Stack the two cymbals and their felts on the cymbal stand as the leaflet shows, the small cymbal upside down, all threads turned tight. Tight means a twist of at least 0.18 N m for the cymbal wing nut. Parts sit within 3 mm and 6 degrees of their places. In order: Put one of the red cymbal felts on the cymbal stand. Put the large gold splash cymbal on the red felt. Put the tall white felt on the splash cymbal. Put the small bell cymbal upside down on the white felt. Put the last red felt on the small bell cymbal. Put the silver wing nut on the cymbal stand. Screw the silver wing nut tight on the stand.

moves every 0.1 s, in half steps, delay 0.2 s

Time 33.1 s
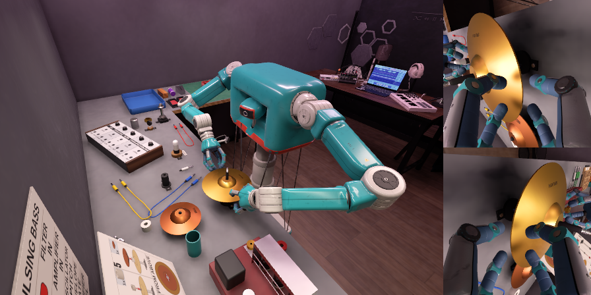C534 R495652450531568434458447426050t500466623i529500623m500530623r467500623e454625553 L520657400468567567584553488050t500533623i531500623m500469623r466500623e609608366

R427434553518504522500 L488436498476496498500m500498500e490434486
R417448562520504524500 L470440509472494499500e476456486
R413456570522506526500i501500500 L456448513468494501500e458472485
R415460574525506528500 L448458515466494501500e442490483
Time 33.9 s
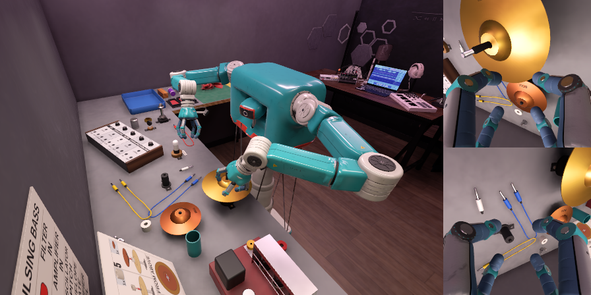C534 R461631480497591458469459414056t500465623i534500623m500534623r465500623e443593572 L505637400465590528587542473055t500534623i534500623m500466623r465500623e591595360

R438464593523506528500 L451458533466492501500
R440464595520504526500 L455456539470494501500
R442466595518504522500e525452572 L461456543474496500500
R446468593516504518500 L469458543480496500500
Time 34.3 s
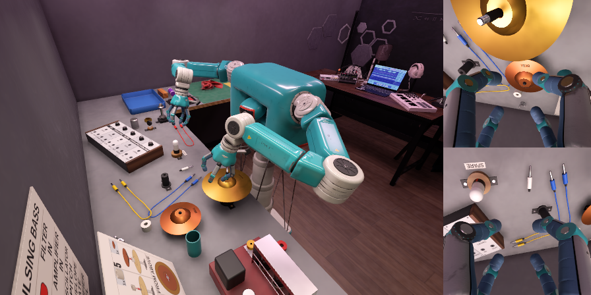C534 R446624501476593474474468409056t500465623i534500623m500534623r465500623e446582586 L493628406464593502588534467055t500534623i534500623m500466623r465500623e567595361

R457472579510502512500 L477464536488496502500
R469478561506502506500 L485472528
R483486532 L494484514
L500494504
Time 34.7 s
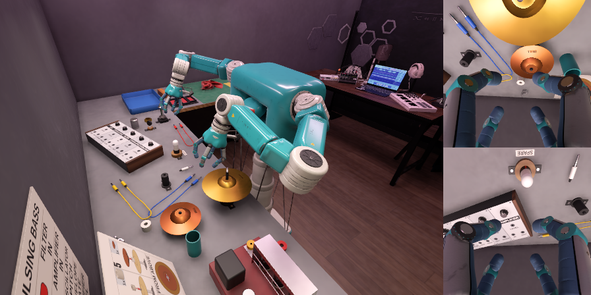C534 R435618518467593482475473407056t500465623i534500623m500534623r465500623e452575600 L487621414463593491588531466055t500534623i534500623m500466623r465500623e551592365

hold
hold
hold
hold
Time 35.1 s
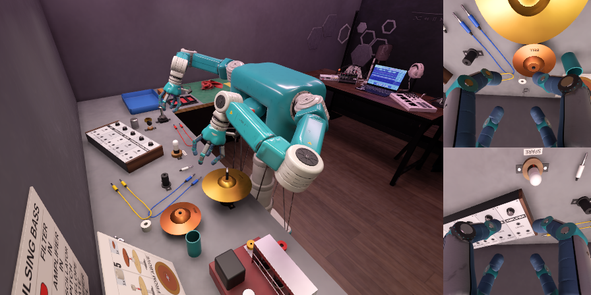C534 R434618519467593483474473407056t500465623i534500623m500534623r465500623e453574601 L487620415463593491588532466055t500534623i534500623m500466623r465500623e550591365

hold
R502498498 L502498500
hold
L502498500
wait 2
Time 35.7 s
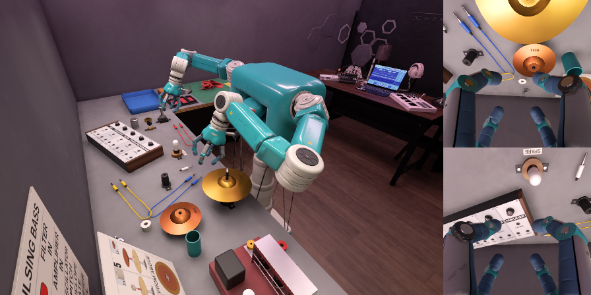C534 R434618519467593483474473407056t500465623i534500623m500534623r465500623e453575601 L487620414463593491588532466055t500534623i534500623m500466623r465500623e550591365

B497500503
B487500512
B473499526
B461499538
L510494504 B451500547
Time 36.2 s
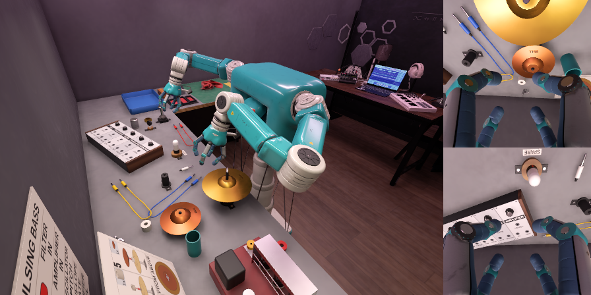C534 R437618518468593482476474407056t500465623i534500623m500534623r465500623e455575600 L492621414464593491589531468055t500534623i534500623m500466623r465500623e561591368

R502498500 B445500557
L502498500 B442501565
B443501567
L500498500 B448502568
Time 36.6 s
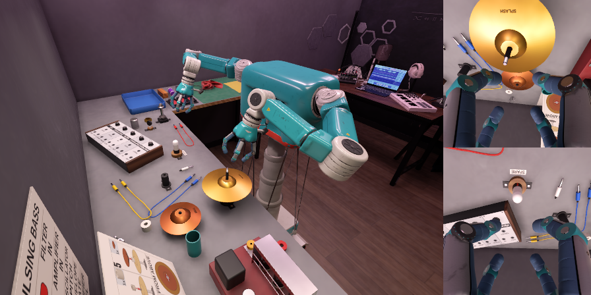C534 R456618516469593478488473404056t500465623i534500623m500534623r465500623e463575599 L523620420465593486592532479055t500534623i534500623m500466623r465500623e597591382

R498498500500498500500 L498498498500500498500 B455503565
R498498498 L498500498 B466503556
L496500500 B480504547
B495504534
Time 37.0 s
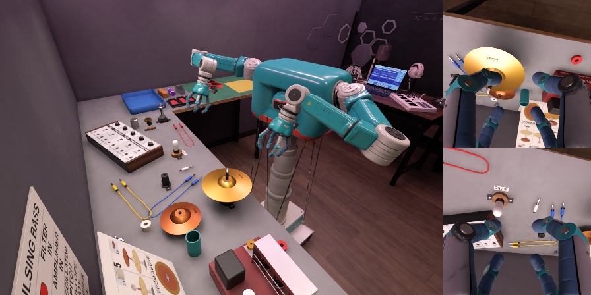C534 R474617514472593474500473404056t500465623i534500623m500534623r465500623e470575597 L552620427467593482594531489055t500534623i534500623m500466623r465500623e628591397

R496500496 B510504526
B525504525
B538504525
L496500496 B547503527
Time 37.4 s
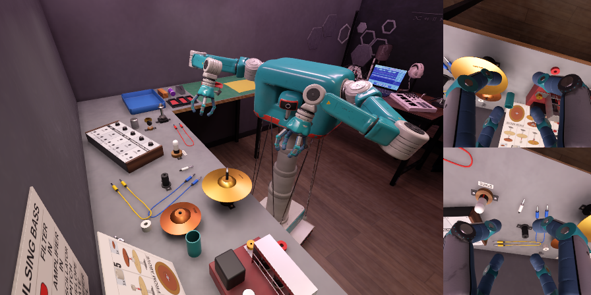C534 R477617500475593471511473404056t500465623i534500623m500534623r465500623e462575579 L564620422470593478595531500055t500534623i534500623m500466623r465500623e641591398

B555504536
B559505542
L502500496 B559505541
B554506534
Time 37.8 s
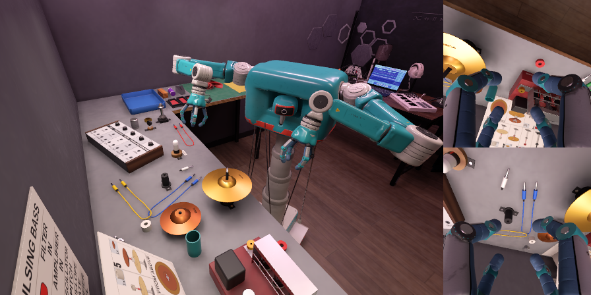C534 R467618468479593468523473406056t500465623i534500623m500534623r465500623e441575542 L564620402473593475594531513055t500534623i534500623m500466623r465500623e644591388

B546507523
B535508508
R502496508 L502494506 B522509495
R502494510498502500500 L502494508 B512510483
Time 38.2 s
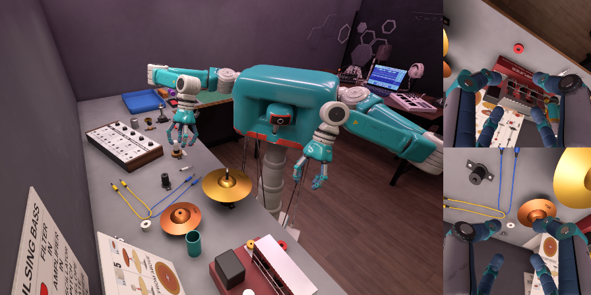C534 R463618431485593466537474411056t500465623i534500623m500534623r465500623e427575505 L569621381477593471591531527055t500534623i534500623m500466623r465500623e649591381

B515509482
B526508485
B531508478
B524507474
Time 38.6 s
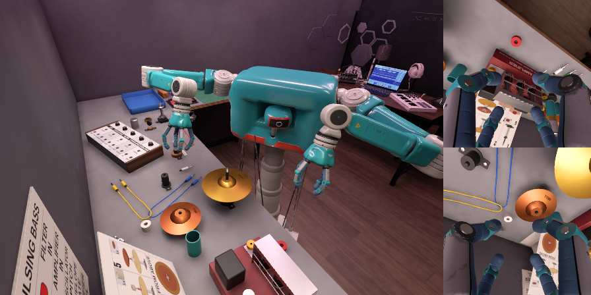C534 R461617427484592465537472411056t500465623i534500623m500534623r465500623e424575499 L567620377477593470591531528055t500534623i534500623m500466623r465500623e646591375

R500498506
hold
hold
hold
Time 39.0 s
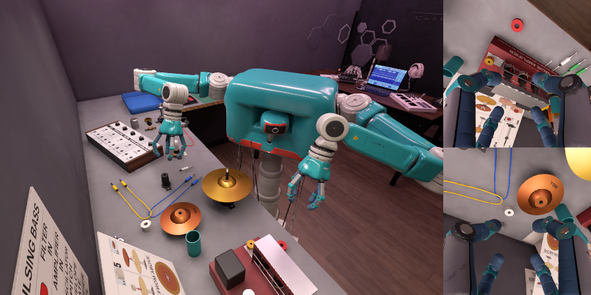C534 R454619423483593467532473409056t500465623i534500623m500534623r465500623e423574502 L557621368476593473592530523055t500534623i534500623m500466623r465500623e638591365

hold
hold
hold
hold
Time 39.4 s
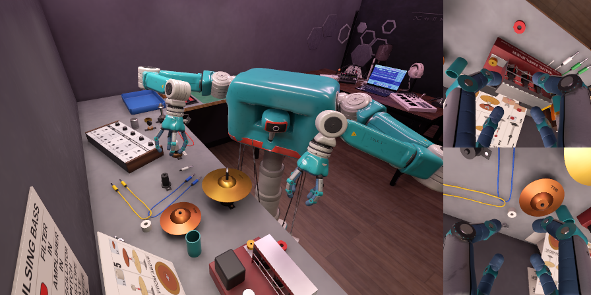C534 R455618422483593467533473409056t500465623i534500623m500534623r465500623e422575500 L558621368476593472592530524055t500534623i534500623m500466623r465500623e639591366

hold
hold
R482520476502498500500t500501500i498500500m500498500r502500500 B500500500
R467542457502494500500t500505499i493500498m500493498r507500498
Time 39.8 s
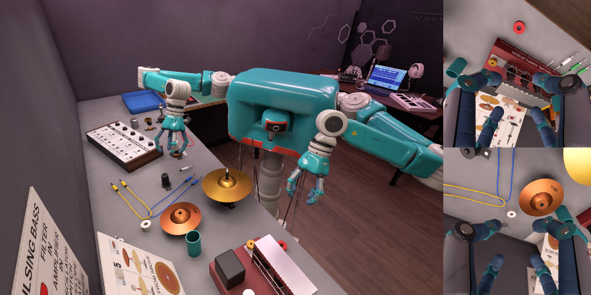C534 R455618423483593466533473410056t500465623i534500623m500534623r465500623e422575501 L559621369476593472592531524055t500534623i534500623m500466623r465500623e639591366

R457556441504484502500t500502500i499500500m500498500r502500500
R449564431508476504500t500504499i494500499m500494499r506500499
R449566427508468506500t500499501i502500501m500502501r498500501
R451564431506464508500
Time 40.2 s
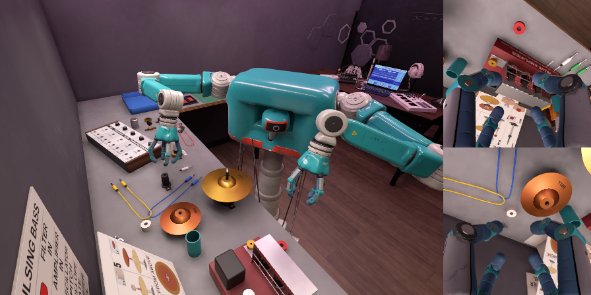C534 R448628413485594468541476412049t500468623i531500623m500531622r469500623e423582494 L559620369476593472592531524055t500534623i534500623m500466623r465500623e639591366

R453566437510462504500
R455574439514460498500
R465586451516464492500
R475592466516470490500
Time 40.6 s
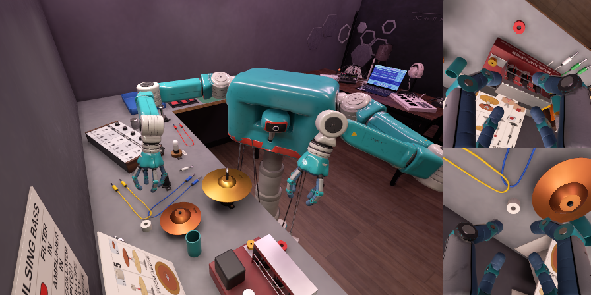C534 R437644398492596472564484425051t500467624i532500623m500532623r468500623e427591481 L559620369476593472592531524055t500534623i534500623m500466623r465500623e639591366

R486578484510480494500
R494556496
R498528500500498500500
hold
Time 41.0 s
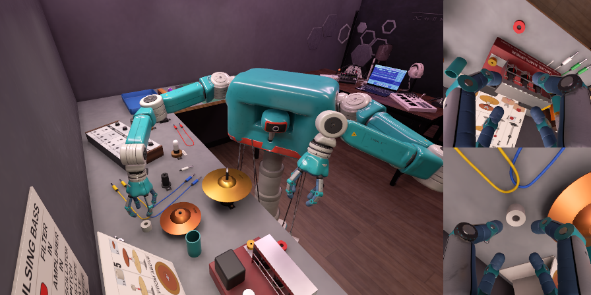C534 R432663391502598481576486437051t500467624i532500623m500532623r468500623e432600473 L559621369476593472592531524055t500534623i534500623m500466623r465500623e639591366

hold
R502496502
hold
hold
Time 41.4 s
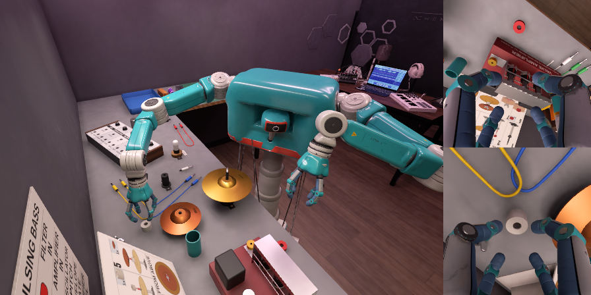C534 R432665391502598481577486437051t500467624i532500623m500532623r468500623e432601473 L559621369476593472592531524055t500534623i534500623m500466623r465500623e639591366

R500528500e506510492
R500558496e514526490
R502562496500500502500e516532488
R500546498e512524492
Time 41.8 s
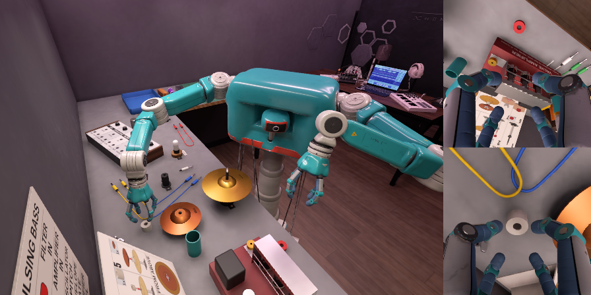C534 R432670391502598481577486437051t500467624i532500623m500532623r468500623e433604471 L559620369476593472592531524055t500534623i534500623m500466623r465500623e639591366

R500522500
hold
hold
hold
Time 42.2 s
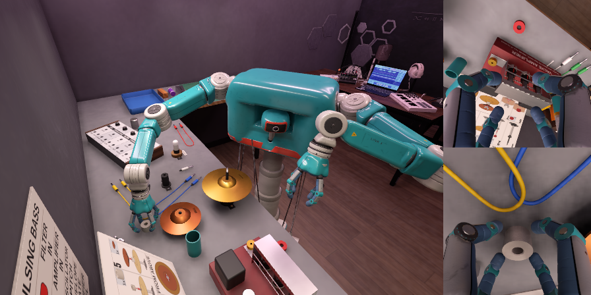C534 R432678390502598481577487437051t500467624i532500623m500532623r468500623e435607470 L559621369476593472592531524055t500534623i534500623m500466623r465500623e639591366

Rt500510500i491500500m500492500r509500500
Rt500513500i488500500m500488500r512500500
Rt500513500i487500500m500488500r512500500
Rt500507500i494500500r506500500
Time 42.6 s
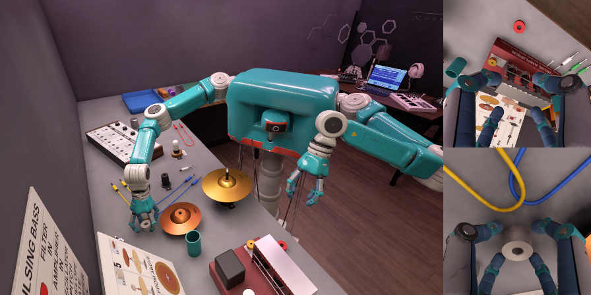C534 R432678390502598481577487437044t500472624i529500623m500529623r471500623e435607470 L559621369476593472592531524055t500534623i534500623m500466623r465500623e639591366

Rt500503499i497500499m500497499r503500499
Rt500506496i492500496m500492496r508500496
Rt500509495i487500494m500487494r513500494
R502498500t500511495i485500493m500485493r515500493
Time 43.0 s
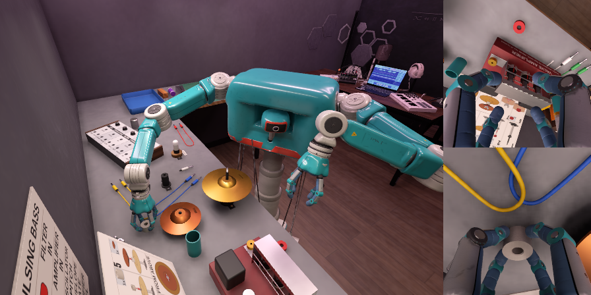C534 R432678390501598481577487437032t500478624i523500624m500524624r476500624e435607470 L559621369476593472592531524055t500534623i534500623m500466623r465500623e639591366

R502476502498498500500t500510496r514500494
R504436504r513500495
R514404508496492506500m500487495
R526390512492486512500
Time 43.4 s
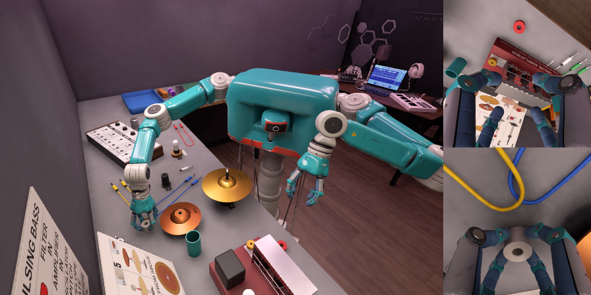C534 R432675390502598481577486438029t500480623i522500623m500522622r478500622e433604472 L559621369476593472592531524055t500534623i534500623m500466623r465500623e639591366

R540390519486480518500
R559400529484476522500
R577420539484474522500e481450536
R593440544488472520500e488464524
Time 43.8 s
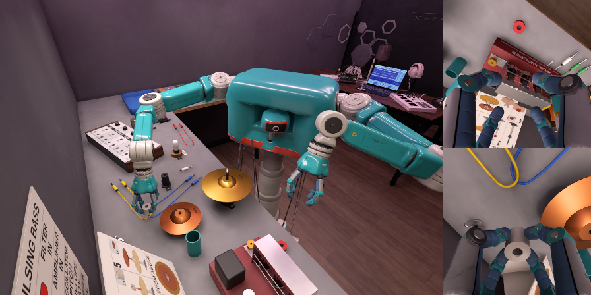C534 R439652393494596473585491449028t500480623i521500623m500521622r479500622e427593480 L559621369476593472592531524055t500534623i534500623m500466623r465500623e639591366

R603456546494470514500e496476508
R605464546502468506500
R605466548510466500500
R605466546518466492500
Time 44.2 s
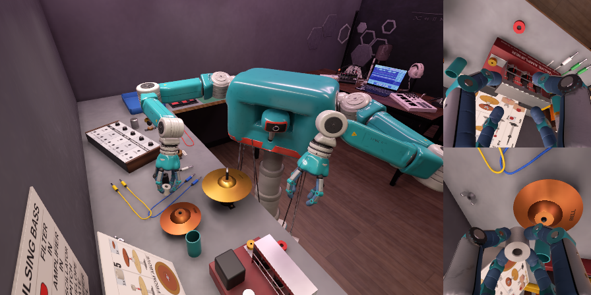C534 R459640402488592464595500469027t500480623i521500622m500521622r479500622e426586482 L559621369476593472592531524055t500534623i534500623m500466623r465500623e639591366

R605464546522468488500
R603464546526468486500
R603466546524470486500
R603466546520476488500
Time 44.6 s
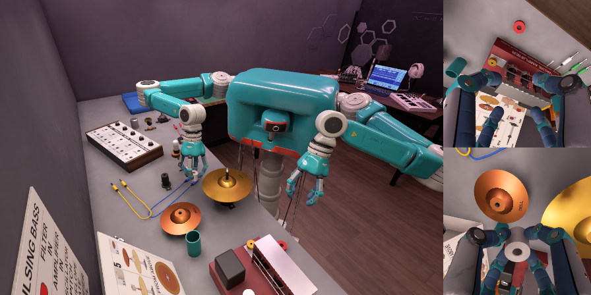C534 R482633413502597475600497493027t500480623i521500622m500521622r480500622e429582475 L559621369476593472592531524055t500534623i534500623m500466623r465500623e639591366

R591468540514482492500
R573474533506490496500
R546484523502496498500
R520492512
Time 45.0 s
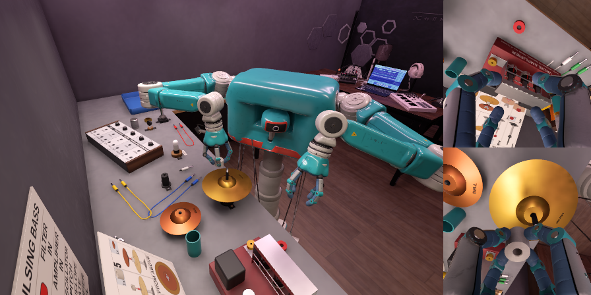C534 R503626423512599489599489509027t500480623i521500622m500521622r480500622e435580464 L559621369476593472592531524055t500534623i534500623m500466623r465500623e639591366

hold
hold
hold
hold
